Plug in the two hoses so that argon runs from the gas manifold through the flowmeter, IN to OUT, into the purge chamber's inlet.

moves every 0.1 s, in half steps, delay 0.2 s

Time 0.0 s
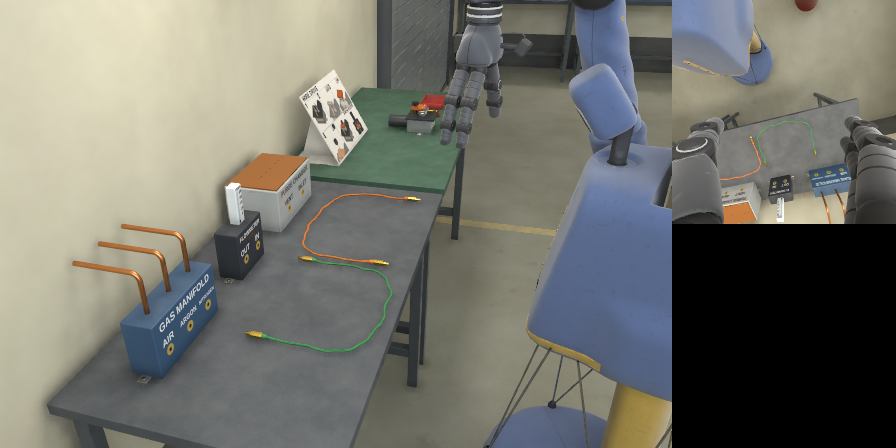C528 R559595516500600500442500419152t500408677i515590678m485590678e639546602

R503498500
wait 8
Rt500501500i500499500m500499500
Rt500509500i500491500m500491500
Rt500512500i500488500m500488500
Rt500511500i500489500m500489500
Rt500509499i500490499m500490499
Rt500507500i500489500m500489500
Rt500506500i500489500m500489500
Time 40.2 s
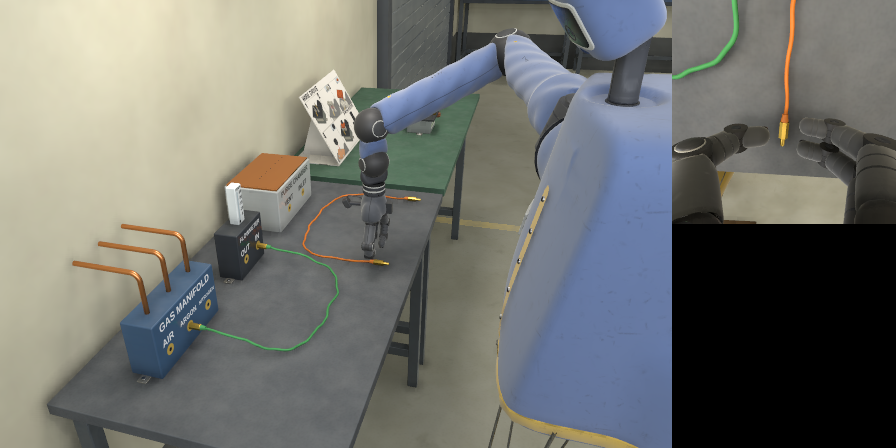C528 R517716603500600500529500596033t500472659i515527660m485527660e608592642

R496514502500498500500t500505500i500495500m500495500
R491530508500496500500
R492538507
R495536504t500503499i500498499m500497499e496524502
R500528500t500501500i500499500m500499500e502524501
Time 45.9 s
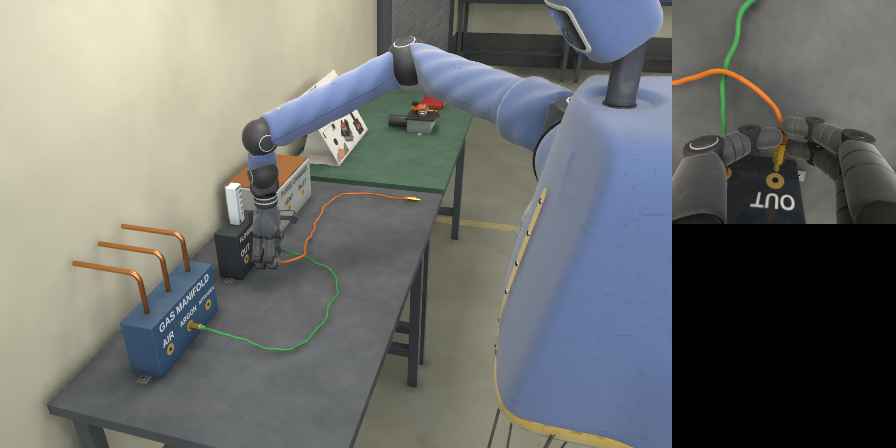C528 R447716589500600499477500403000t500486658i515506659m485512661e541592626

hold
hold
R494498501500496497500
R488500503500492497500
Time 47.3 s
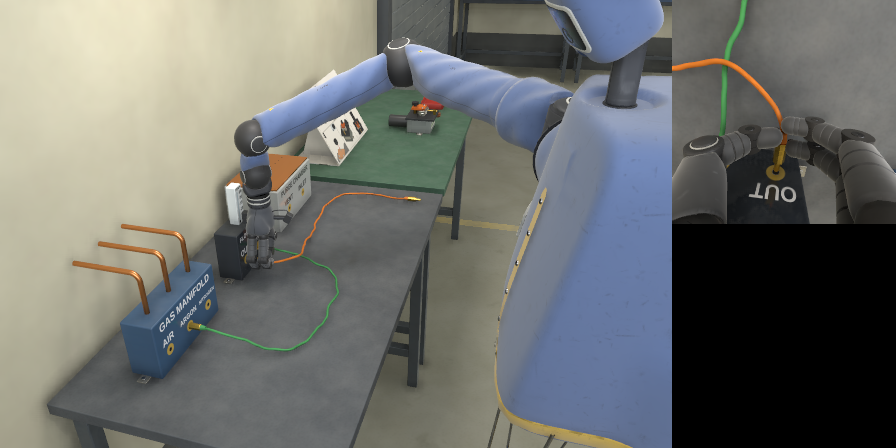C528 R443717590501600500481500402000t500487658i515506659m485512660e537592624

R492496501
R492496501
R492496501
R490496500
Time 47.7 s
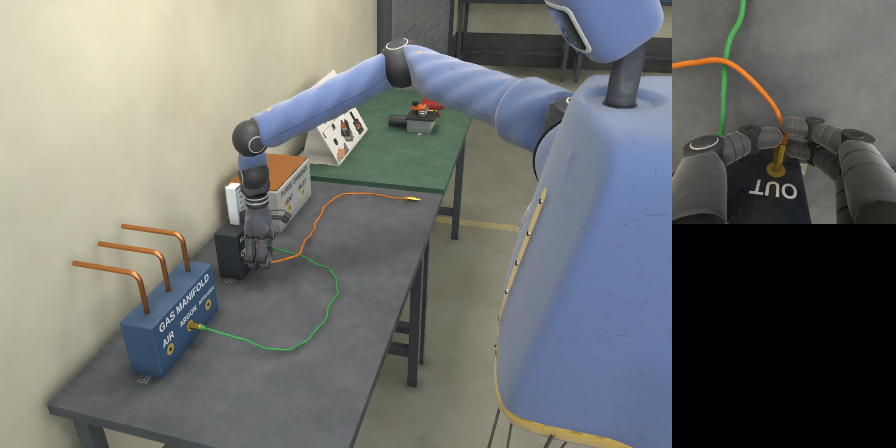C528 R441717590501600500481500402000t500487658i515506659m485512660e536592624

R489496501
R486496502
R486496502
R486494502
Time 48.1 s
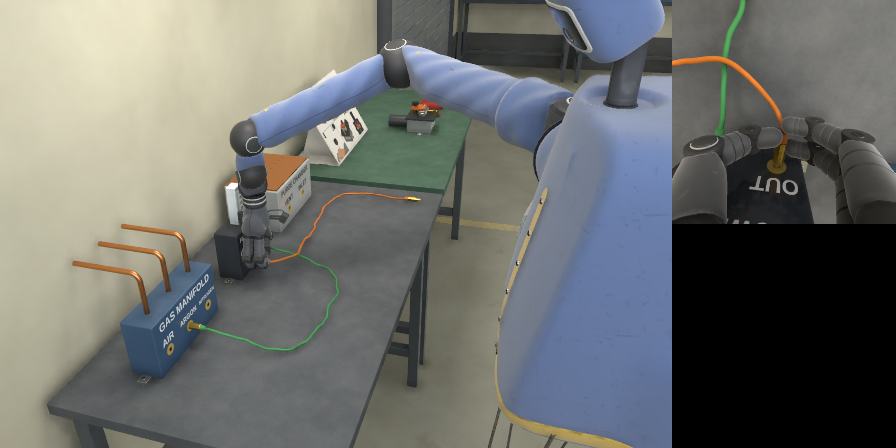C528 R439717591501600500481500402000t500487658i515506659m485512661e535592623

R483494502
R480494502
R478494503
R483496502
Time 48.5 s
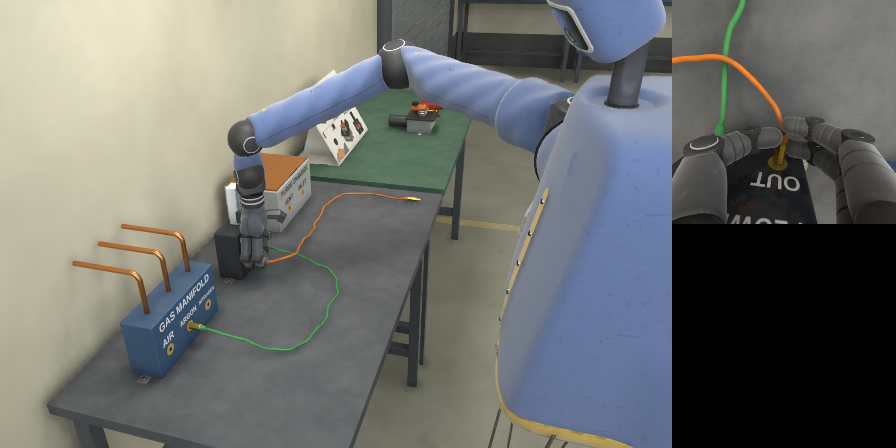C528 R438717591501600500481500402000t500487658i515506660m485513661e533593622

hold
hold
R490496500
R497494498
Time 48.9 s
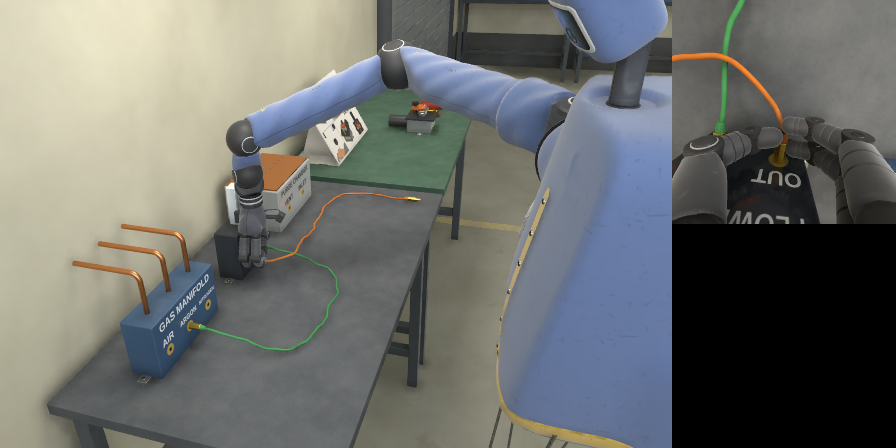C528 R437717592501600500481500402000t500487658i515506660m485513661e533593622

R502496497
R506496495
hold
hold
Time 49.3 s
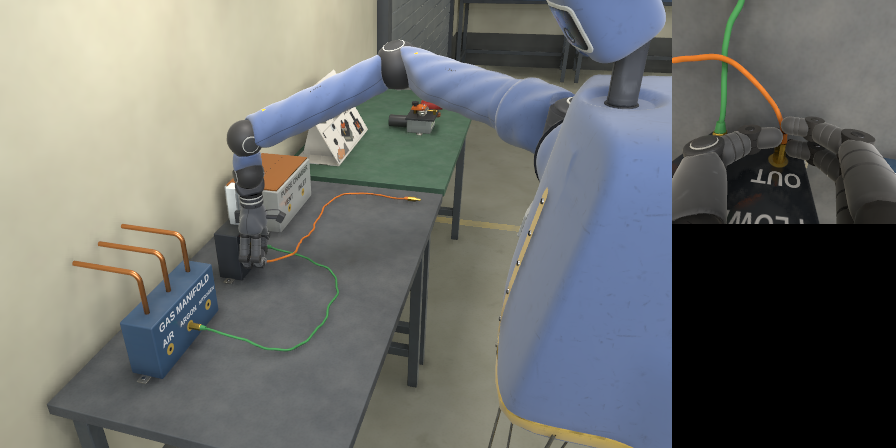C528 R438717592501600500481500402000t500487658i515506660m485512661e534593622

hold
R505496494
hold
hold
R502496497
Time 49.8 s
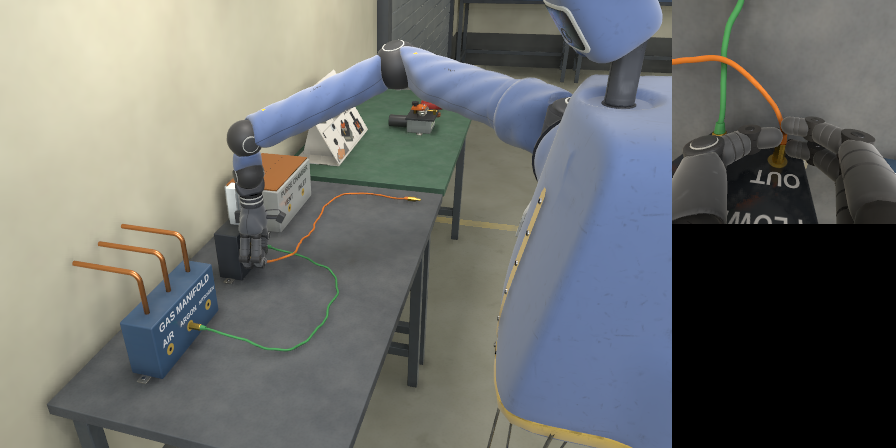C528 R438717591501600500481500402000t500486658i515506660m485512661e534593623

hold
hold
hold
R501496498
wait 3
R502496497t500518489i500487491m500482490
R504496495t500514491i500491493m500486492
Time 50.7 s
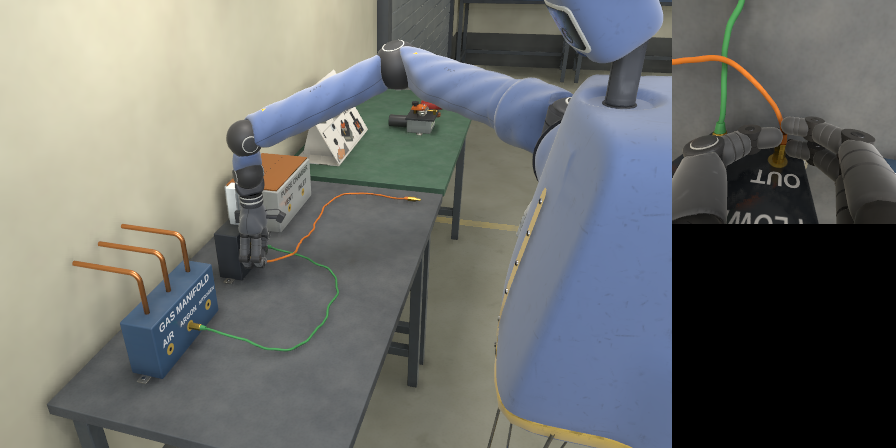C528 R438717591501600500481500402000t500487658i515506660m485512661e534593622

Rt500502496i500504497m500498496
R505496494t500490500i500517500m500510499
Rt500486501i500519500m500513499
Rt500484503i500517502m500516501
R504494498t500491502i500509501m500509501
R512478497500502500500t500497500m500503500
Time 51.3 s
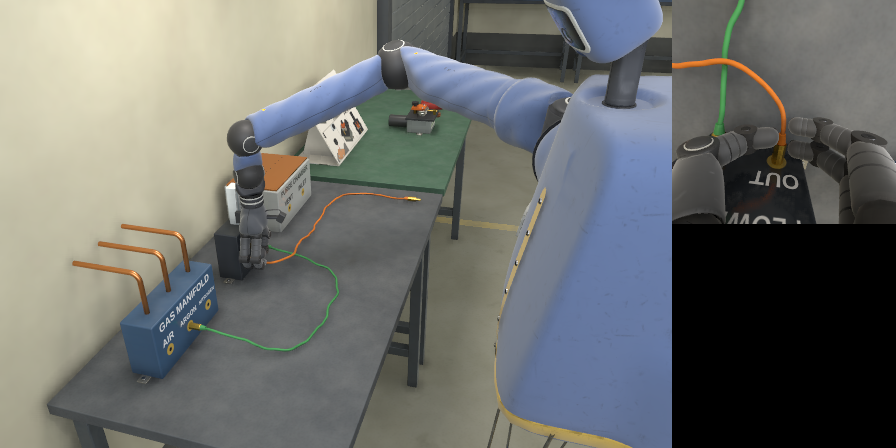C528 R438717591501600500481500402016t500479658i515518659m485519659e534593623

R530458498500508500500t500501499e523466510
R562450508502528501500e548458522
R591456523502550501500e582474538
R602474551500566500500e603502547
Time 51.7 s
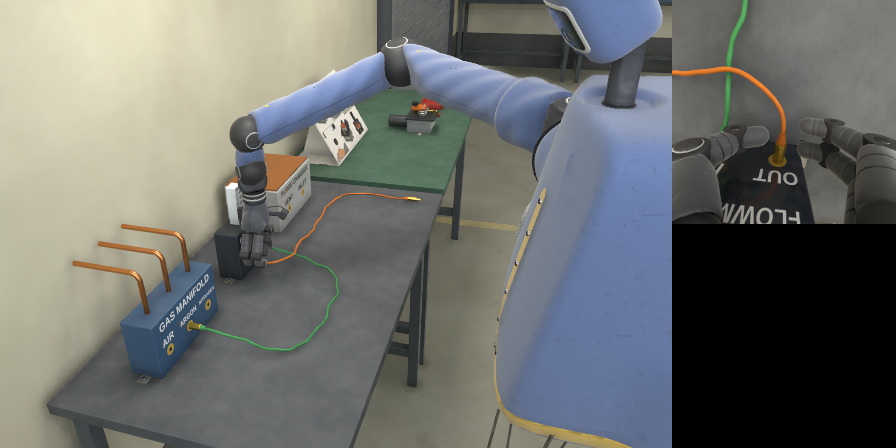C528 R441713591501600500478500402033t500471659i515527660m485527660e537589624

R598488579498574499500e605518544
R593496592498576499500e605518538
R589498594500578500500
R587496593501576498500
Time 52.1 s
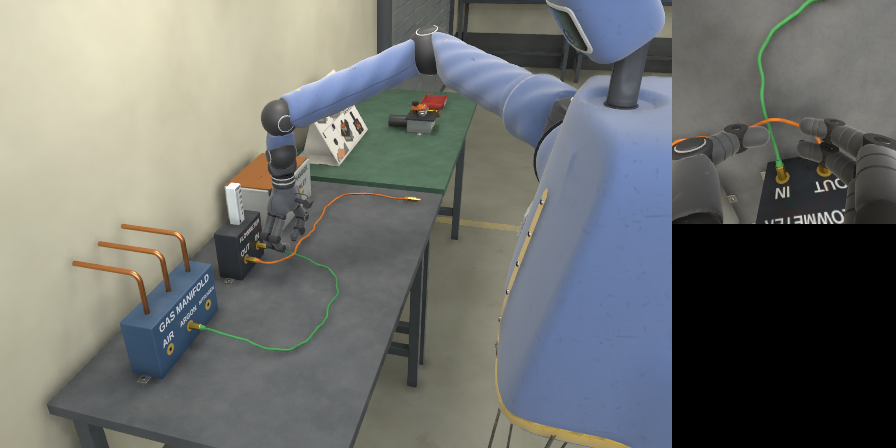C528 R460707601500600500439500421032t500472658i515527660m485527660e557587633

R589494594501576498500
R589496594501576498500e599518519
R590498596500576500500e594512512
R587496593500574500500
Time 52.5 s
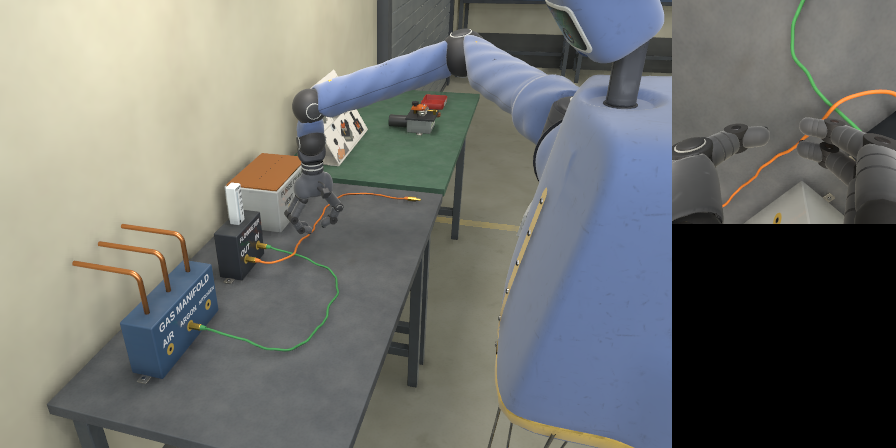C528 R478707622500600500406500466032t500472658i515527660m485527660e580591640

R589496594501576498500
R587496593501576498500
R587498593501576498500
R588496596503576500500
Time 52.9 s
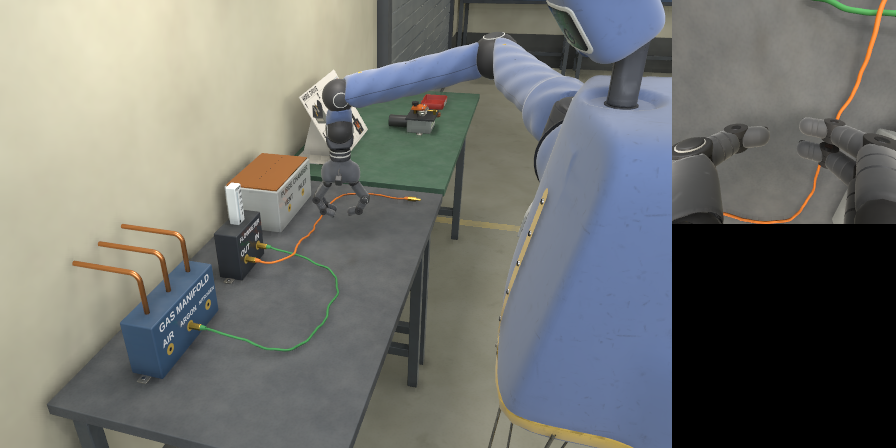C528 R497707642500600500402500521032t500472658i515527660m485527660e601594642

R587496593503574500500e569508496
R589496594502576501500
R587494593502576501500
R590496593501576498500
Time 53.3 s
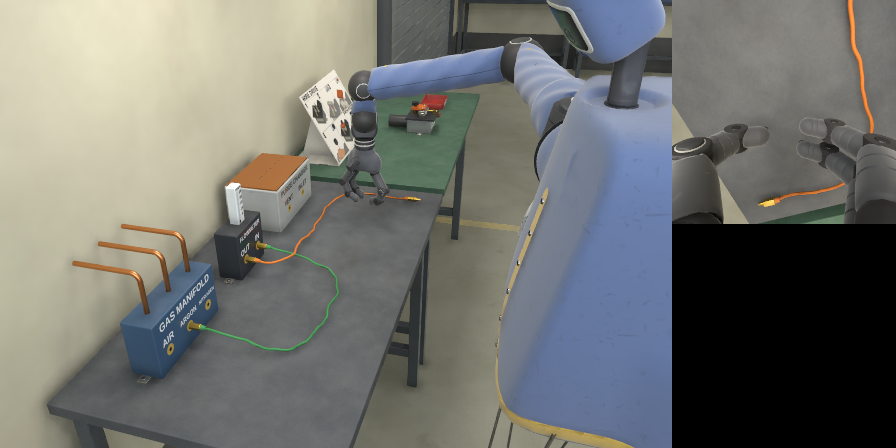C528 R515707663500600500428500570032t500472658i515527660m485527660e618597642

R589496594501576498500
R584500593503574500500
R582508587503570500500
R570522572503558500500
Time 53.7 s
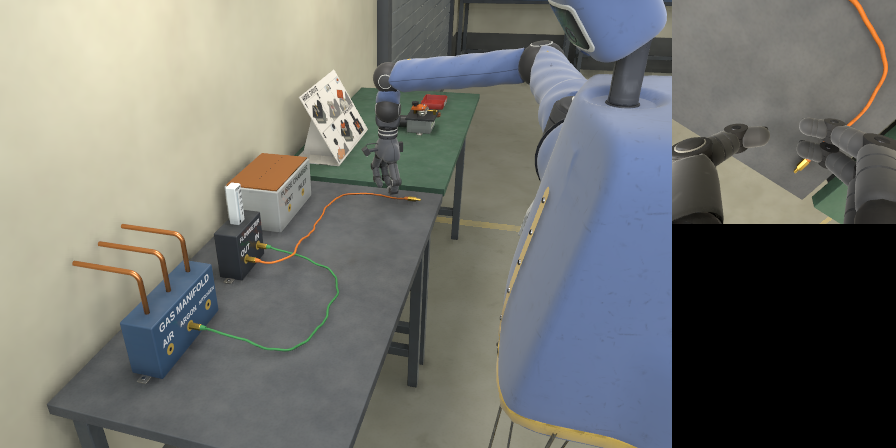C528 R534707684500600499477501597032t500472658i515527660m485527660e630600640

R553534556503542500500
R535534537501526498500
R520524520503514500500
R508512506
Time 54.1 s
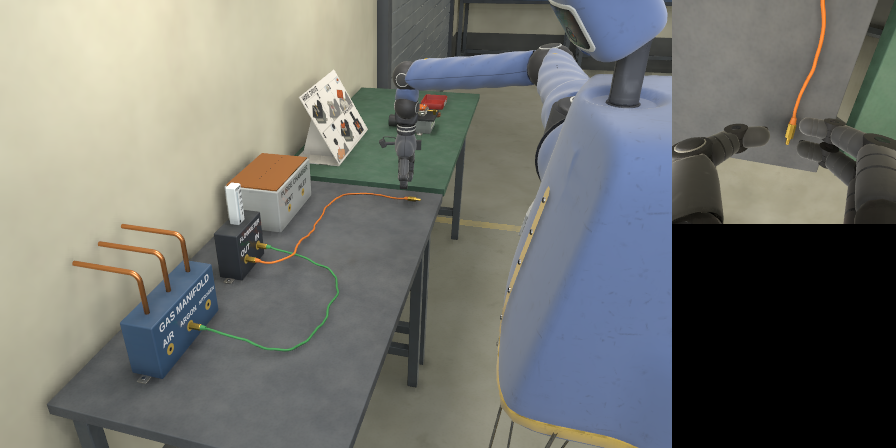C528 R548712700500600500519500598032t500472658i515527660m485527660e635601639

hold
R500494497500500500500
R500494497
hold
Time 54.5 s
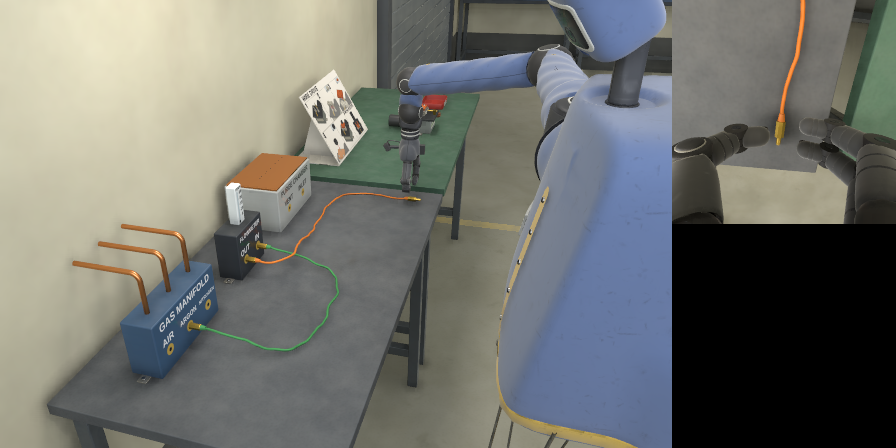C528 R551716703500600500526500597032t500472658i515527660m485527660e635601639

R500500497t500504500i500496500m500496500
R494514498502502501500t500505500i500495500m500495500
R490530500t500501500i500499500m500499500
R491540498t500503499i500497499m500497499
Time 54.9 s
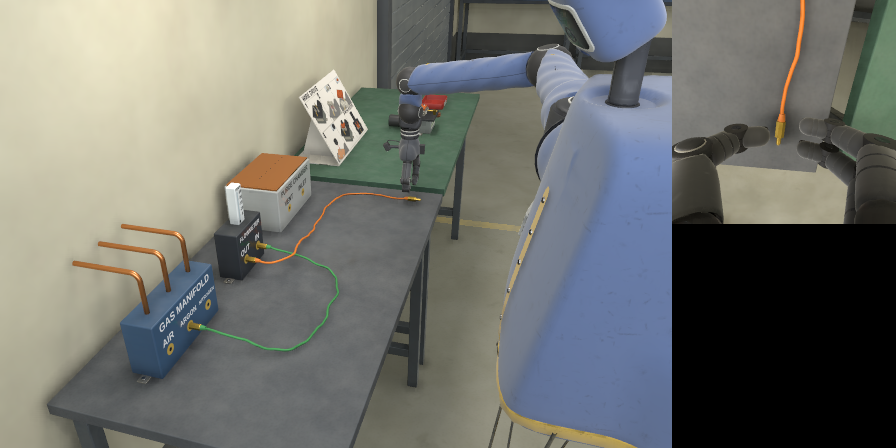C528 R551716703501600500526500597031t500472658i515527660m485526660e634601639

R496540499t500501500i500498500m500499500
R501530498502502501500t500502499i500497499m500497499
R502518497t500506497i500493498m500493498
R501508496t500501500i500499500m500499500
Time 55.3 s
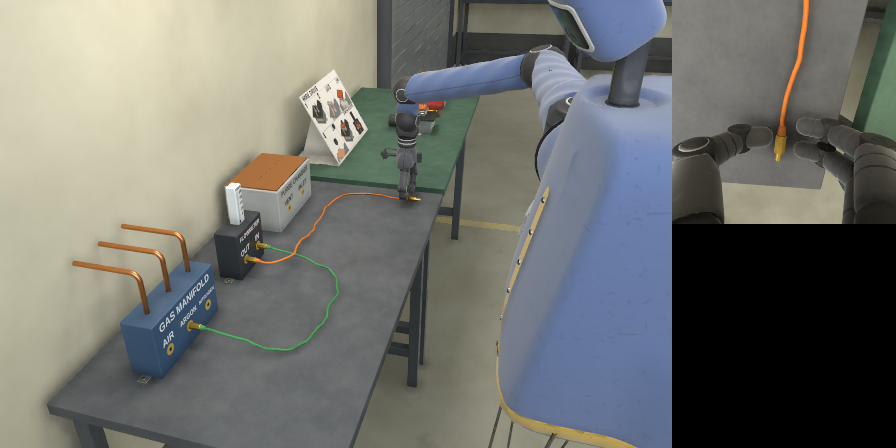C528 R549724704501600500527500596024t500476658i515523660m485523659e630602640

R500504497t500504499i500497499m500497499
R500500497t500497503i500503502m500503502
Rt500498501
Rt500497501i500503501
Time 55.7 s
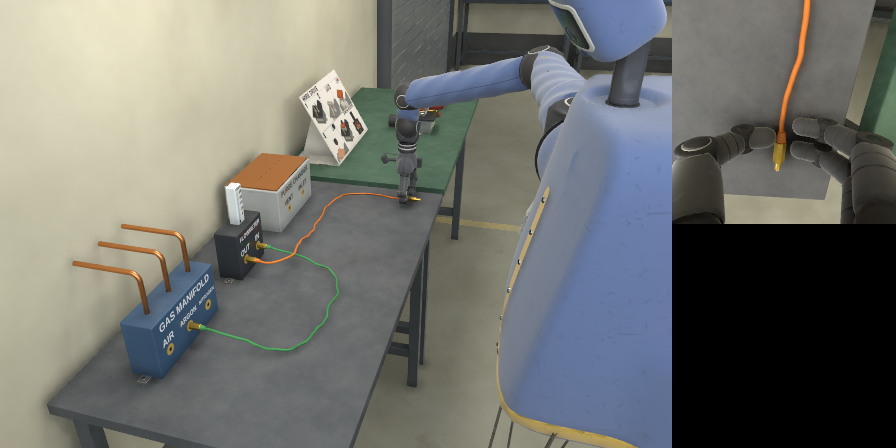C528 R549728704500600501528499596017t500479657i515519659m485519659e630603640

hold
hold
hold
R502496497
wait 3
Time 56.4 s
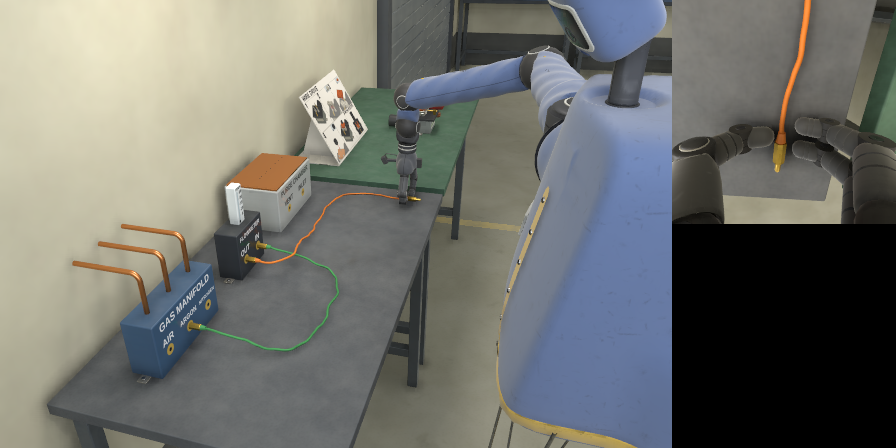C528 R549728704500600501528499596022t500477658i515522660m485521660e630603640

R502494497t500506500i500495500m500495500
R502492497
Rm500495500
Rt500504500i500495500m500495500
Ri500495500m500495500
Rt500503500i500495500m500495500
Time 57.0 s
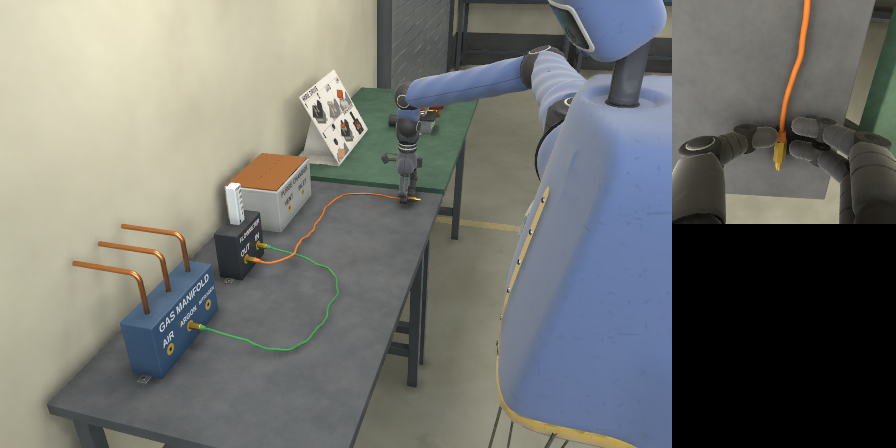C528 R549727704500600501527499596013t500482658i515518660m485517660e631603640

Rt500498500i500495500m500499500
Ri500495500
Ri500495500m500501499
Rt500501500i500500499m500499499
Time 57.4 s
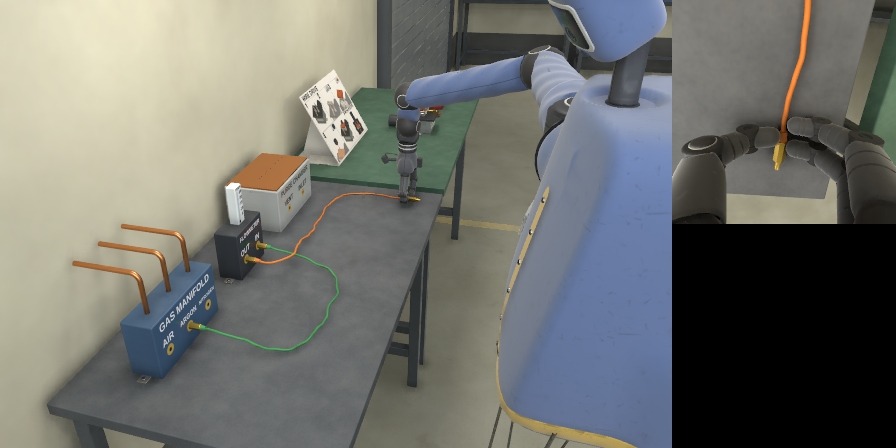C528 R549727704500600501527499596007t500484659i515512660m485514661e631603640

R500496497t500507497i500497498m500494497
Rt500512494i500494496m500490496
Rt500509496i500495498m500492497
Ri500495498
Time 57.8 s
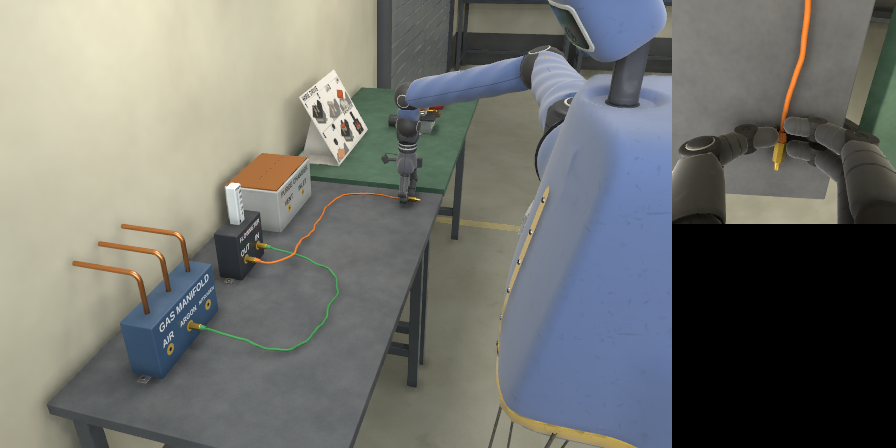C528 R549727704500600501528499596005t500483658i515509659m485513660e631603640

Rt500508496m500492497
R502488497i500495497
R500466497500498500500
R493446499500484500500m500491496
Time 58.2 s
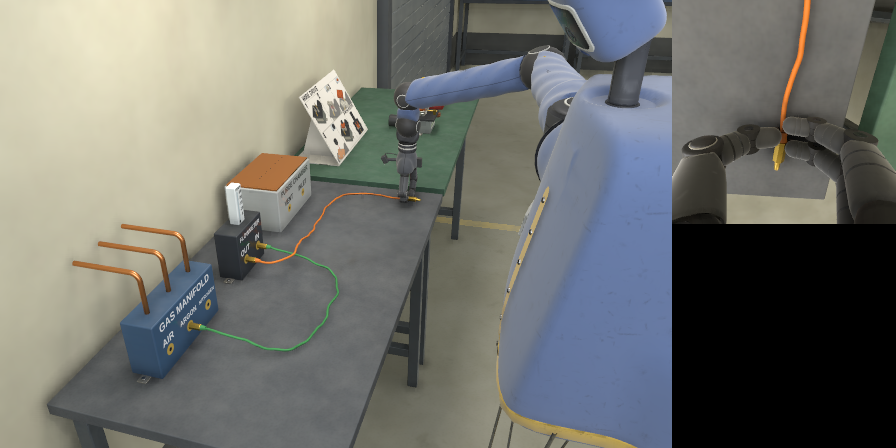C528 R549727704500600501528499596002t500485658i515508659m485512660e630603640

R475448503500454500500t500510495i500494497m500490496
R458462505500428500500t500511494i500492496m500489495
R449478506498414499500t500513492i500491495m500487494e433488511
R448486508501410498500t500515490i500489493m500485492
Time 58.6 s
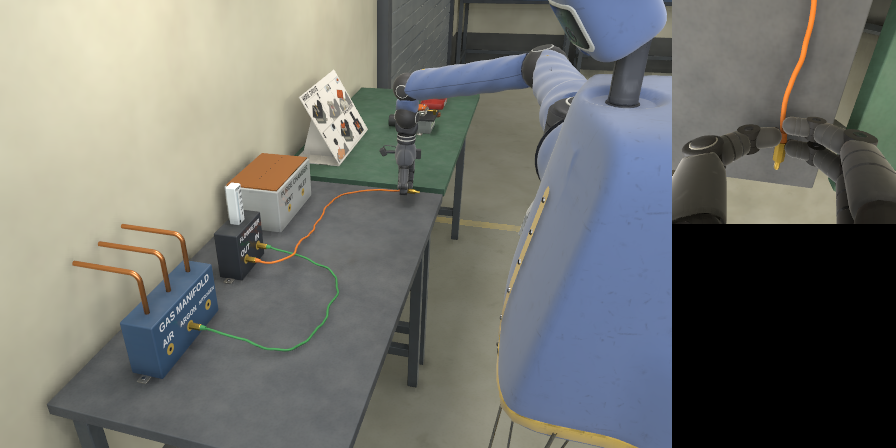C528 R548720704500600501519499598002t500485658i515508659m485512660e631602640

R449488511501408498500t500517489i500488492m500484491
R451488508500408500500t500518488i500487492m500483491
R447484507500408500500e429486506
R449486506502408501500t500518488
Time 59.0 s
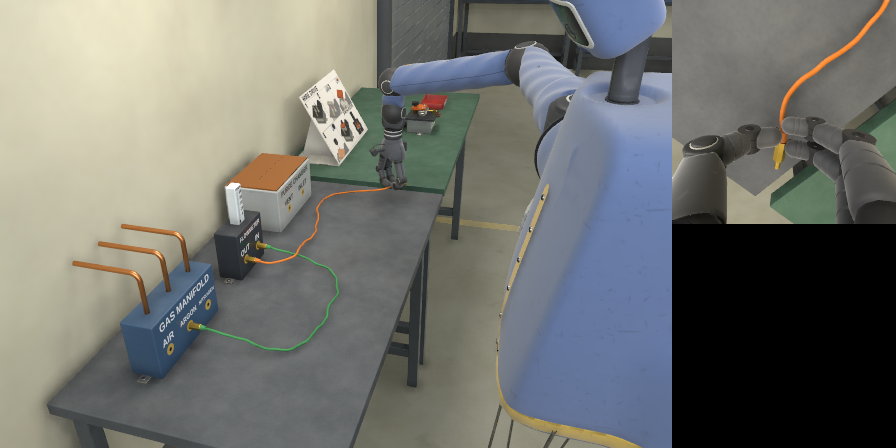C528 R536716707500600500451500587001t500486659i515506659m485512660e619600642

R447484510502406501500m500482490
R450486509501408498500i500487492
R451488508501408498500e418488497
R449488506501408498500e421484497
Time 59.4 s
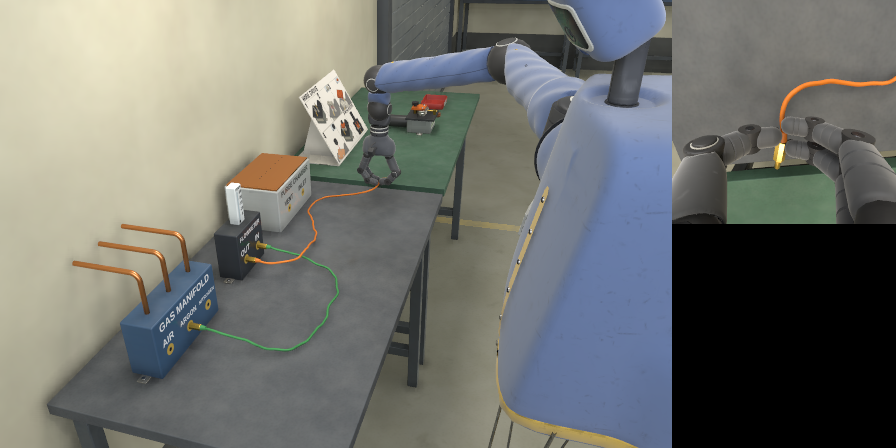C528 R525714709499600500407499537000t500486659i515506659m485512661e607597642

R449486506502410501500
R448486508502408501500
R449486504502408501500
R443488491503408500500
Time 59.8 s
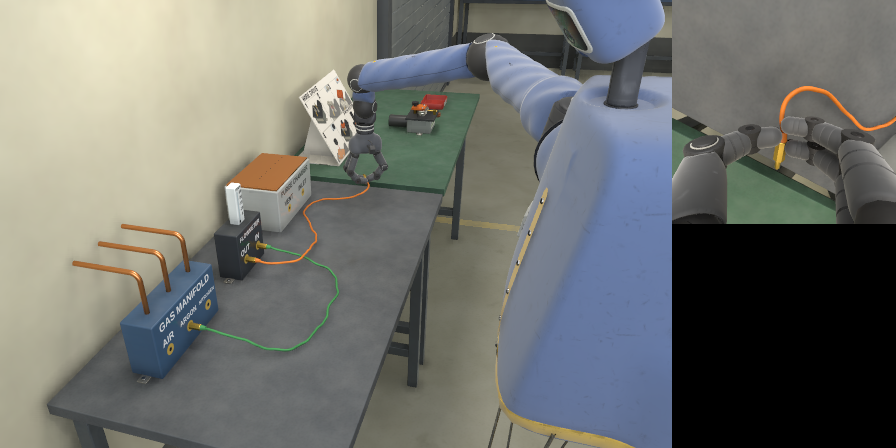C528 R515713711500600500402500480000t500486659i515506660m485512661e593594642

R437492467501410498500e435486490
R431494439501416498500e449484491
R433502413500436500500e469490494
R436508410500458500500e475512496
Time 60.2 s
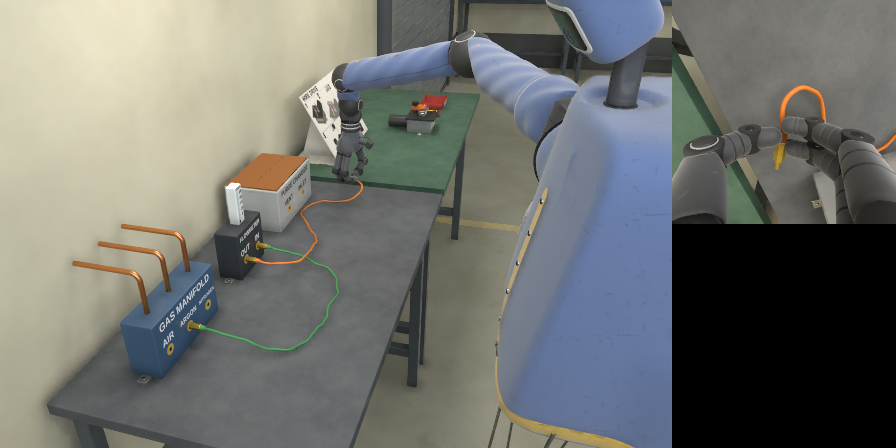C528 R502711709500600500442500419000t500486659i515506659m485512661e581591640

R435514437500476500500
R439518471499488502500
R452516493
R469508501499498502500
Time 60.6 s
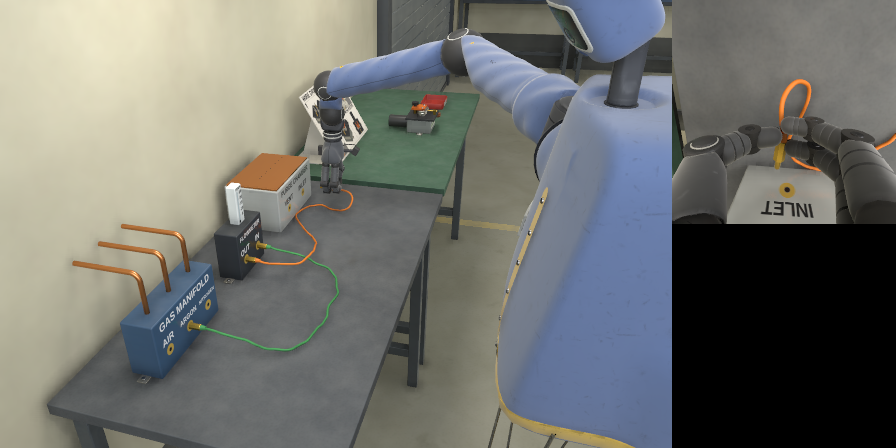C528 R487713694501600501474501403000t500486659i515505659m485512661e576590639

R486502502
R494498501
hold
R500496497
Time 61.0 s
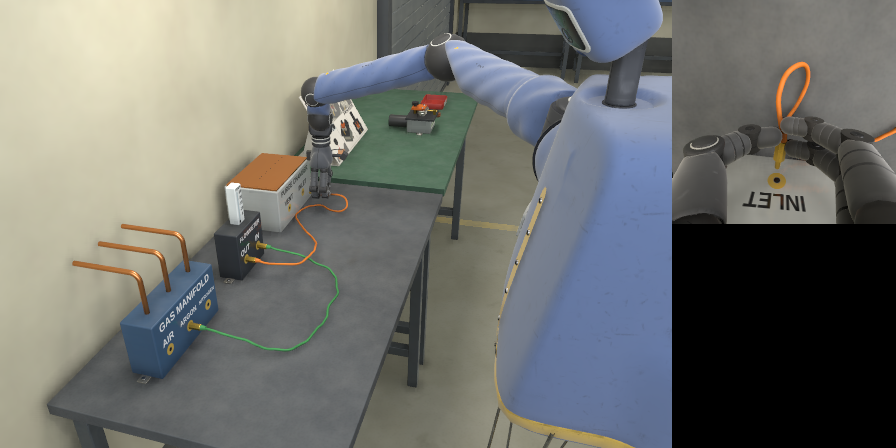C528 R479716694500600500477500403000t500486659i515505659m485512661e567592637

hold
hold
hold
R497492498502498501500
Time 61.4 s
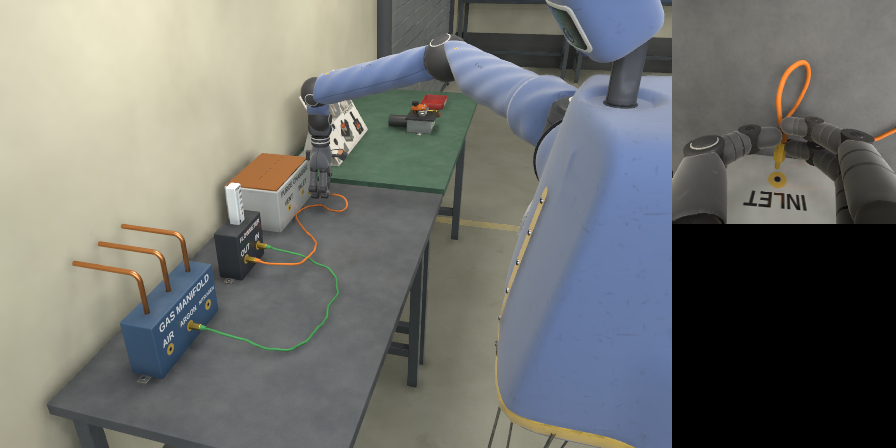C528 R479716694500600500476500403000t500486659i515505659m485512661e566593637

R491490498502496501500
R488492499500496500500
R490494500500496500500
R493496499
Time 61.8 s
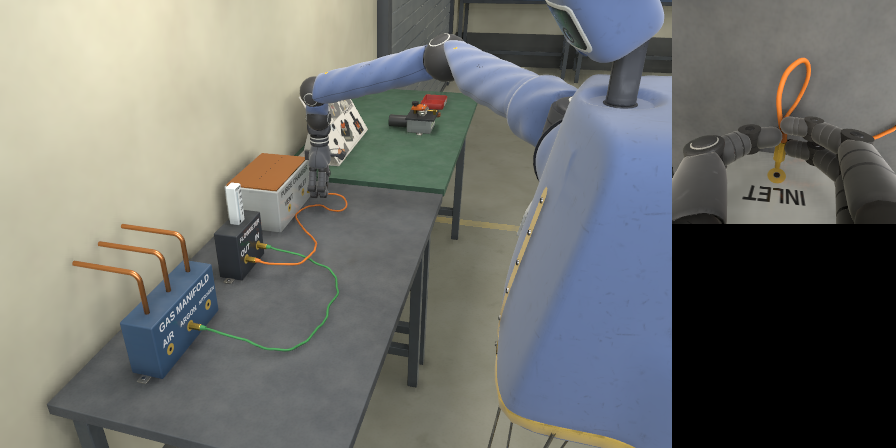C528 R478716694499600500478500402000t500486659i515505659m485512661e566592637

hold
hold
hold
hold
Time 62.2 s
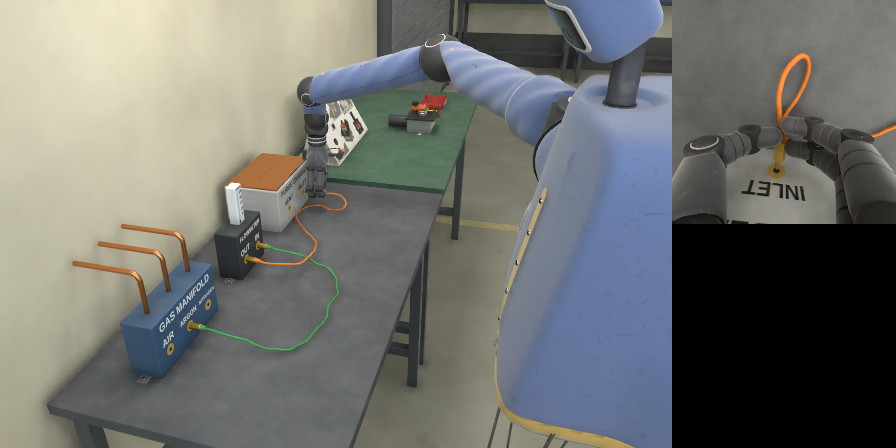C528 R476716694500600500480500402000t500486659i515505659m485512661e564592636

hold
R498496499
R496496499
R493496499
R490496500
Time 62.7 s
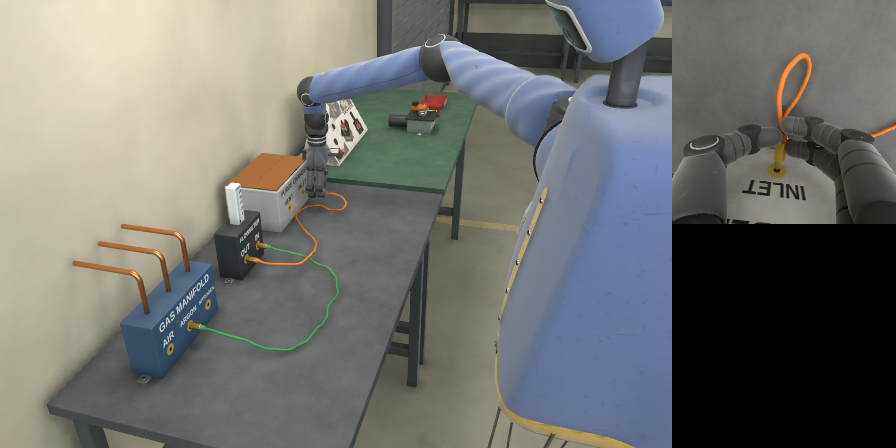C528 R476716695499600500480500402000t500486659i515505659m485512661e563592636

R490496500
R490494500
R490494500
R490494500
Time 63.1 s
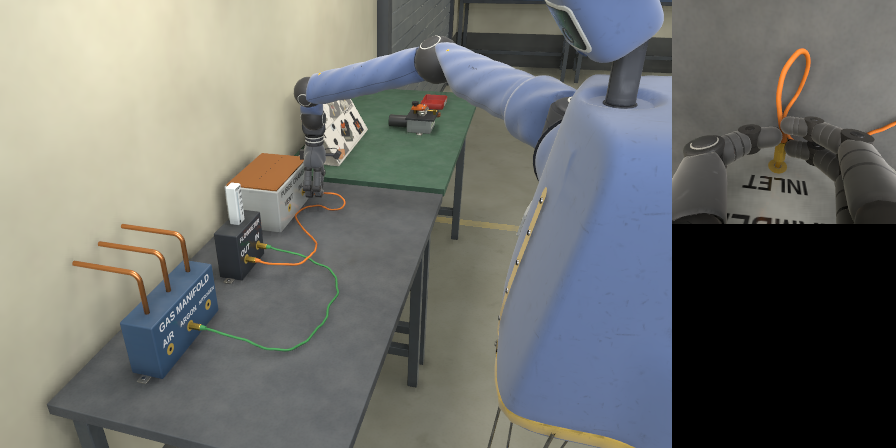C528 R474716695500600500480500402000t500486659i515505660m485512661e560593635

R487494500
R486494499
R486496499
R484494498
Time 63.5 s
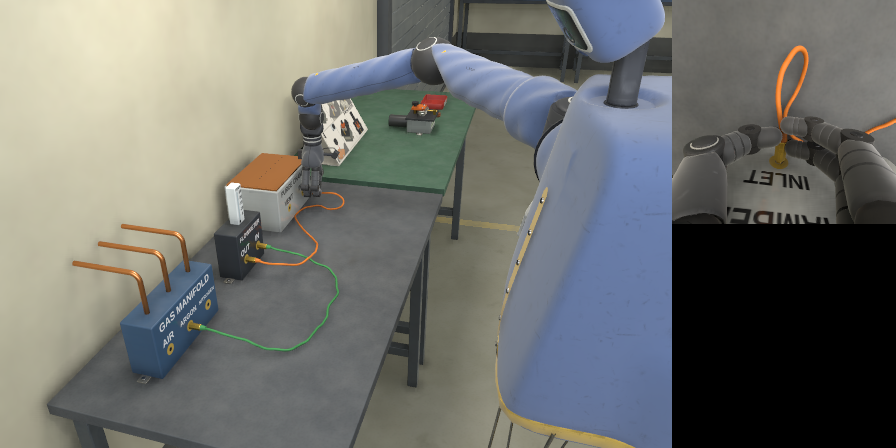C528 R472716696500600500480500402000t500486659i515505659m485512661e558594634

R481494498
R478494498
hold
hold
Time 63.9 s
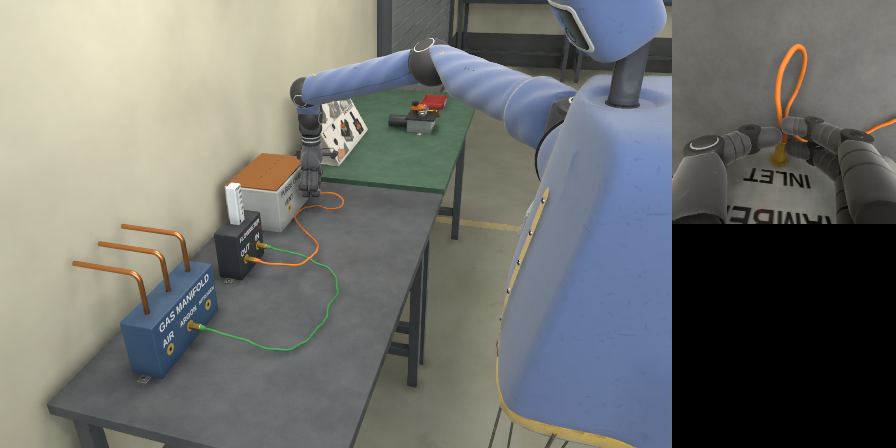C528 R471716696500600500479500402000t500486659i515505660m485512661e556594633

hold
R492492497
R501492496
R504492495
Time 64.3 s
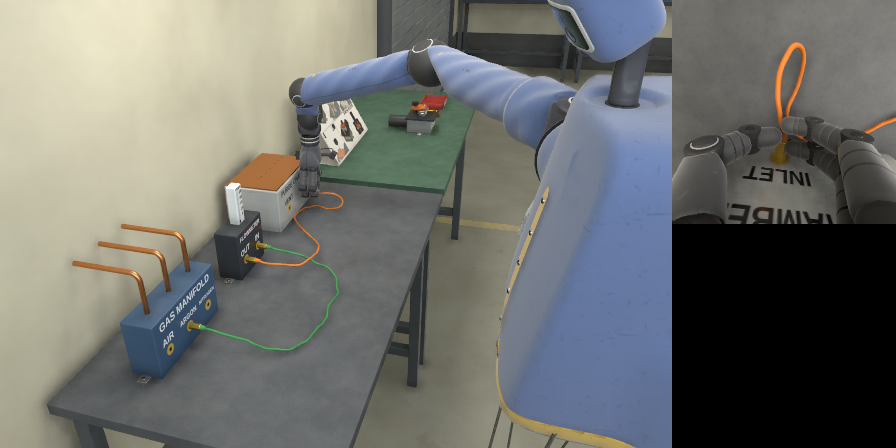C528 R471716696500600500479500402000t500486659i515505660m485512661e555595633

R506492495
hold
hold
hold
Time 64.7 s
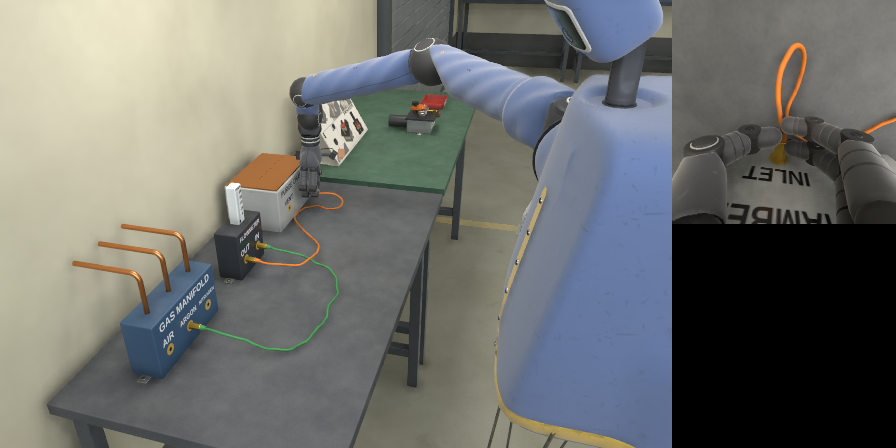C528 R471716696499600500479500402000t500486659i515505660m485512661e557594634

R505494494
hold
R506494495t500519487i500487491m500482490
hold
hold
R502494497
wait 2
